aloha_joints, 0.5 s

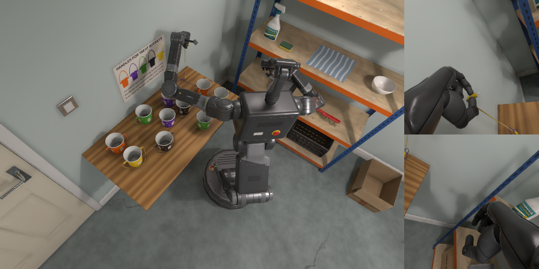R joints 39 45 -27 127 46 -77 25, 469 -172 1003, 23 11 -97, 87 41 26, 11, tips 18 28 106, 18 65 108, 7 43 74, -10 40 66, -21 39 60. L joints 78 59 -47 81 80 -65 -4, 606 374 1142, 29 -11 -95, -90 32 -31, 0, tips 17 -36 107, 19 -54 108, 7 -45 63, -10 -43 56, -22 -42 51. Torso joints 301. Base. Camera -697 489 2143, 51 -11 -85, -11 -99 7
[1.367, 1.028, -0.814, 1.414, 1.402, -1.132, -0.064, 0.00, 0.017, -0.036, 0.107, 0.019, -0.054, 0.108, 0.007, -0.045, 0.063, -0.010, -0.043, 0.056, -0.022, -0.042, 0.051, 0.683, 0.794, -0.479, 2.211, 0.806, -1.344, 0.440, 0.12, 0.018, 0.028, 0.106, 0.018, 0.065, 0.108, 0.007, 0.043, 0.074, -0.010, 0.040, 0.066, -0.021, 0.039, 0.060, 0.301, 0.000, 0.000, 0.000]

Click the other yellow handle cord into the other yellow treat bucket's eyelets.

[1.392, 1.019, -0.808, 1.386, 1.408, -1.157, -0.083, 0.00, 0.017, -0.048, 0.101, 0.022, -0.039, 0.096, 0.007, -0.045, 0.064, -0.010, -0.043, 0.056, -0.021, -0.041, 0.052, 0.683, 0.794, -0.479, 2.211, 0.806, -1.344, 0.440, 0.12, 0.018, 0.028, 0.106, 0.018, 0.065, 0.108, 0.007, 0.043, 0.074, -0.010, 0.040, 0.066, -0.021, 0.039, 0.060, 0.301, 0.000, 0.000, -0.001]
